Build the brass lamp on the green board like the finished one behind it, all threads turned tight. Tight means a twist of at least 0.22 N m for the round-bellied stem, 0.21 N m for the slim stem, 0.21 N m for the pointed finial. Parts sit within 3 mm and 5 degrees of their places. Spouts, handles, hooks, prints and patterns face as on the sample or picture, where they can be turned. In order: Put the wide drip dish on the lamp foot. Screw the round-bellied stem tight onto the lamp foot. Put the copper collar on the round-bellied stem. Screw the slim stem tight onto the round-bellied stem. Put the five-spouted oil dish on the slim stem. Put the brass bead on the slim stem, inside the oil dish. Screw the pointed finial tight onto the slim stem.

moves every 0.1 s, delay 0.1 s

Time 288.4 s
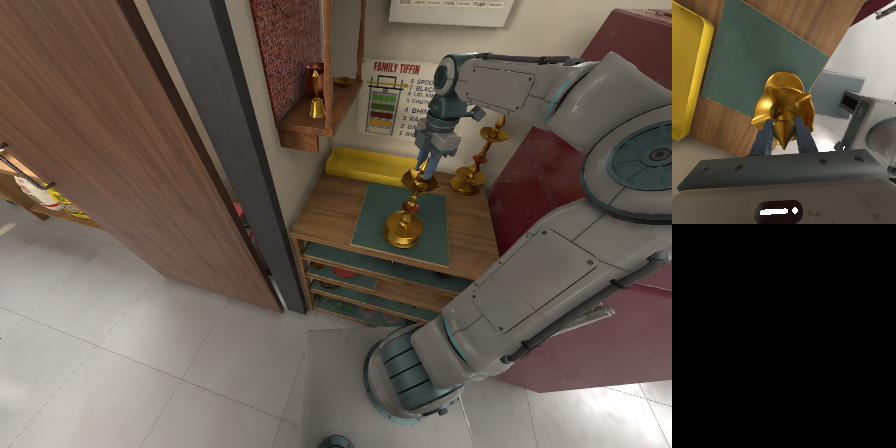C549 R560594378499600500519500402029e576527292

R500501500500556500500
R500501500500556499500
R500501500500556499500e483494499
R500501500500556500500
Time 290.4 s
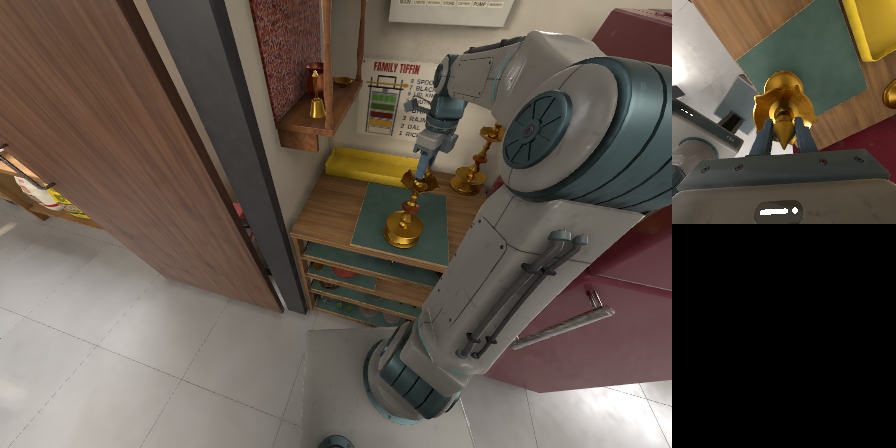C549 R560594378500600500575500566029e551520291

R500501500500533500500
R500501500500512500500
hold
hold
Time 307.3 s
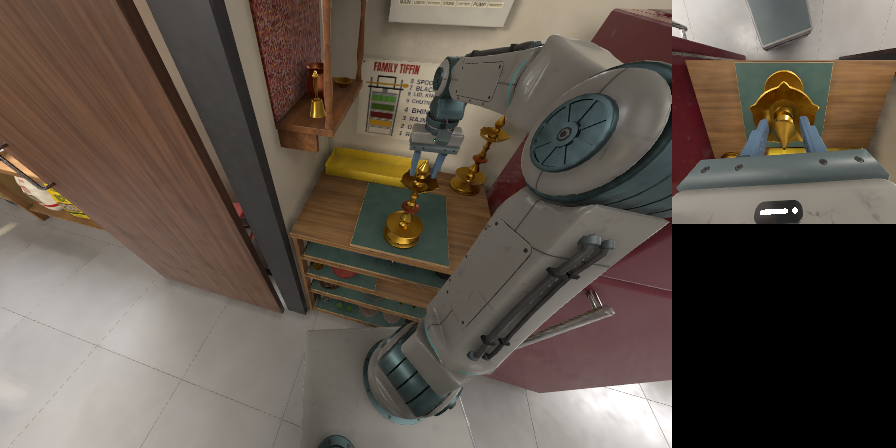C549 R560595378499600500400499508044e557521291

R500500500499444500500
R501500500500444500500
R500500500500444500500
R499500499500444500500e516505500
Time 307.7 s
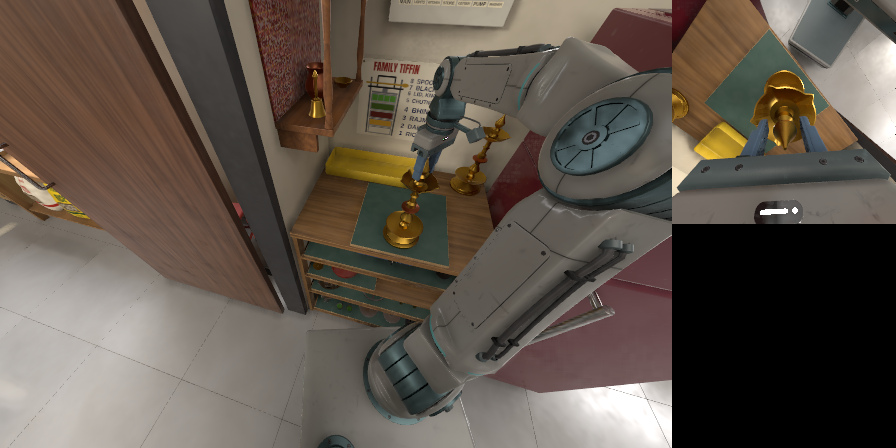C549 R560595378499600500427499431044e561522291

R500500500500444500500
R501500501500444500500
R500500500500444500500e523508502
R500500500500444500500
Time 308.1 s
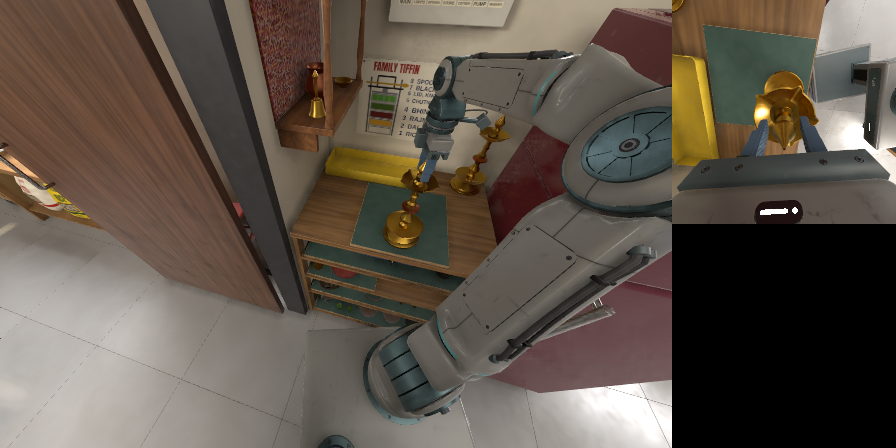C549 R560595378499600500503500400044e569525291

R501500500500444500500
R500500500500444500500e528515504
R499500500500444500500
R501501500500444500500
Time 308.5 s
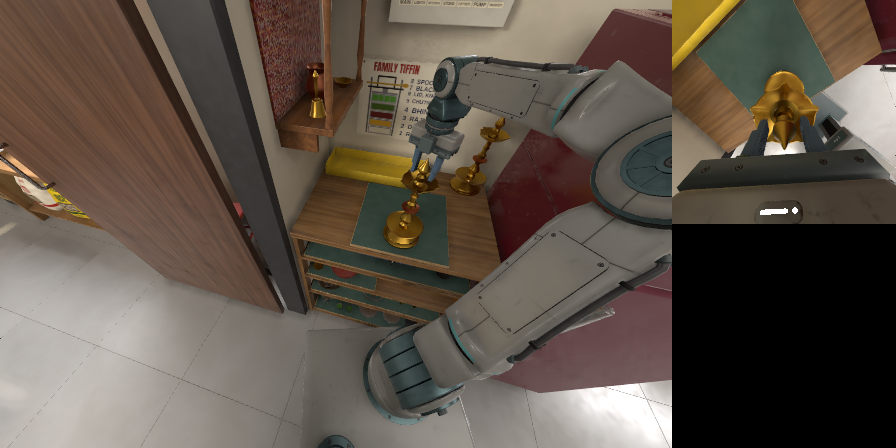C549 R560595378499600500576501435044e580530293

R500500500500448500500
R500500500500468500500
R500500500500489500500
R499500500500498500500
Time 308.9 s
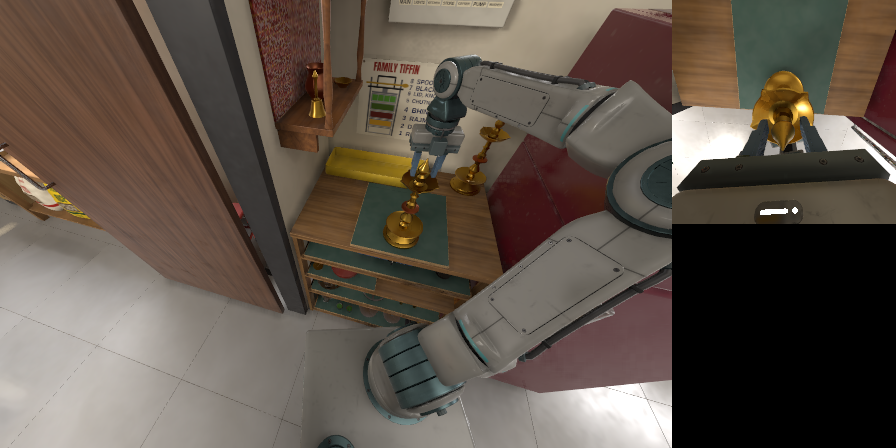C549 R560595378499600500599501490044e590537295

R499500500500500500460
R500500500500500500460
R500500500500500500463
hold
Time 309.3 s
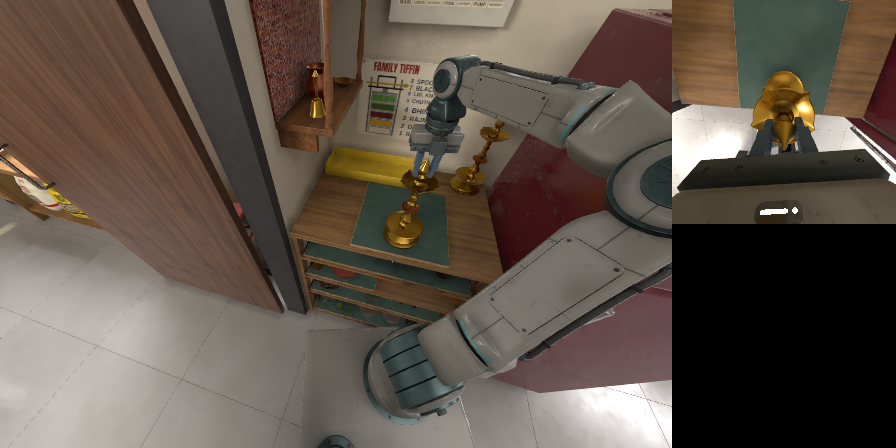C549 R560595378499600500600501491029e590537295

R500500500500504500500
R500500500500524500500
R500500500500545500500
R500500500500554500500e475483493
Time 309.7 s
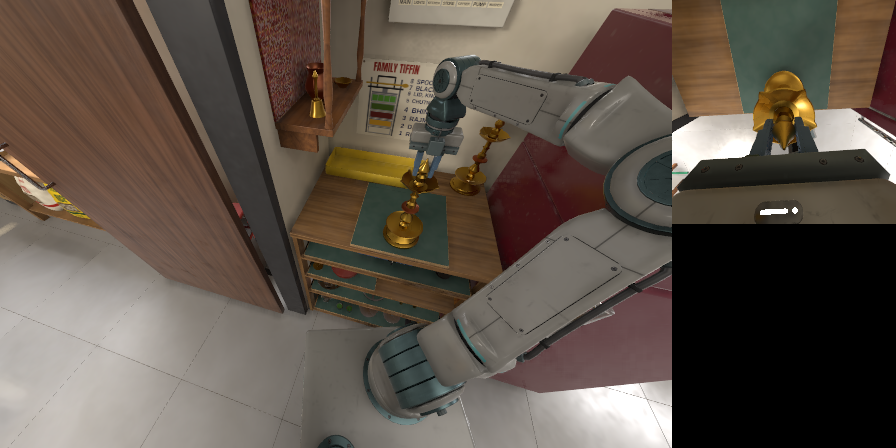C549 R560595378499600500594501467029e588535295

R500500500500555500500
R500500500500556500500
R500500500500556500500
R500500500500556499500
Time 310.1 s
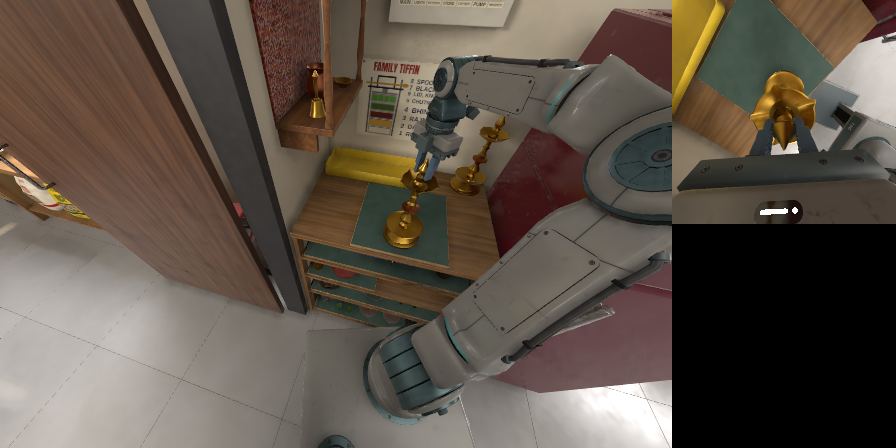C549 R560595378499600500539500408029e576528292

R500500500500556499500e477491498
R499500500500556500500
R499500500500556500500
R499501500500556500500
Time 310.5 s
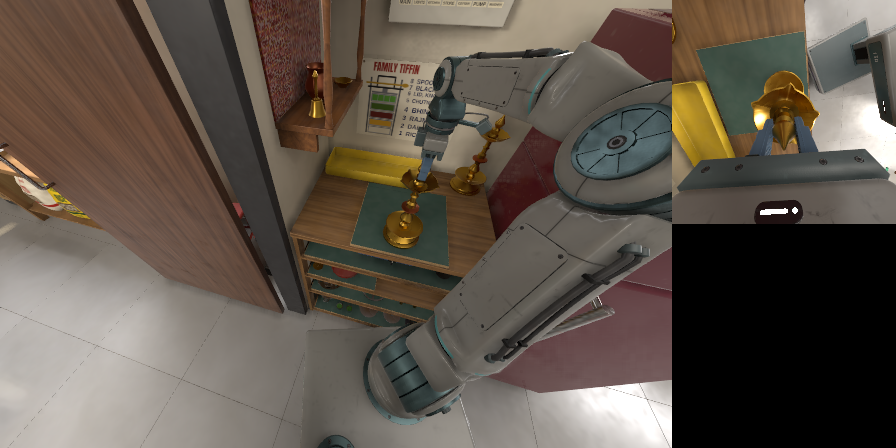C549 R560595378499600500458500409029e566524291

R499501500500556500500
R499501500500556500500e490498501
R499500500500556500500
R500500500500556500500
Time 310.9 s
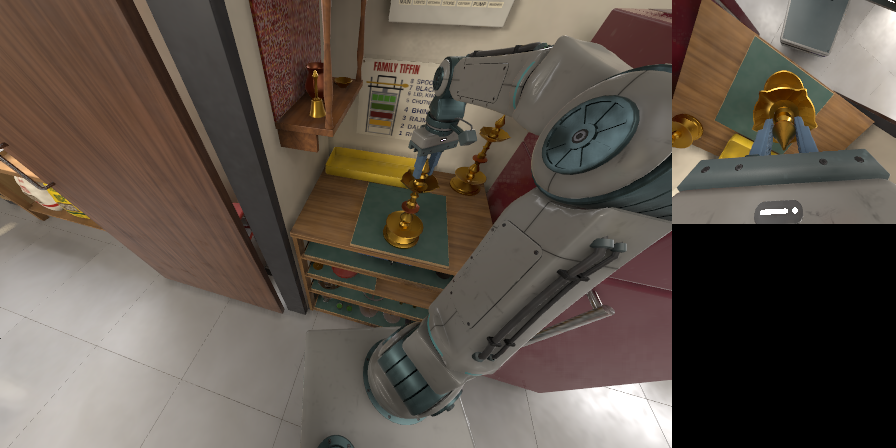C549 R560595378499600500404499471029e559522291

R499500501500556500500
R500500501500556500500
R500500500500556500500
R500500501500556500500
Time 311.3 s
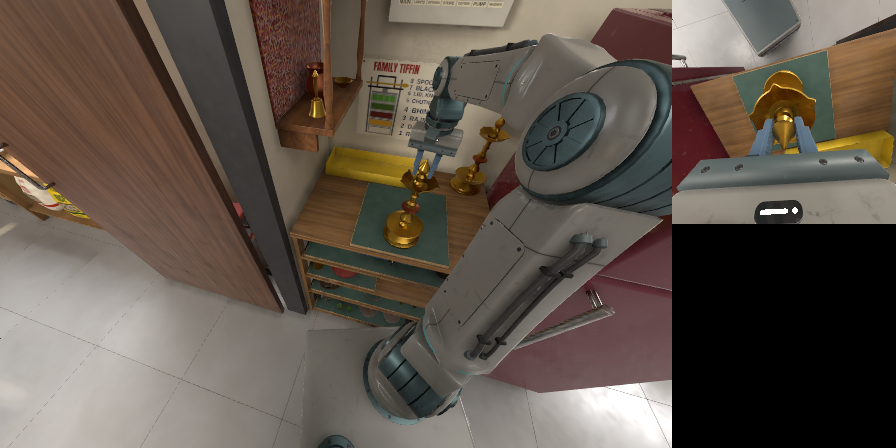C549 R560595378499600500414499551029e555521291

R500500500500556500500
R500500500500556500500e498499501
R500500500500556500500
R500500500500556500500
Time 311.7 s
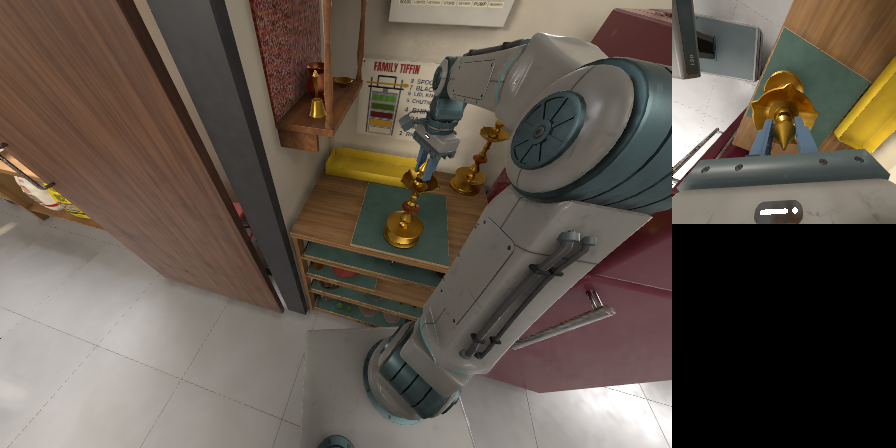C549 R560595378499600500480500598029e553521291

R500500500500556500500
R500500500500556500500
R500500500500556500500
R500500500501556500500
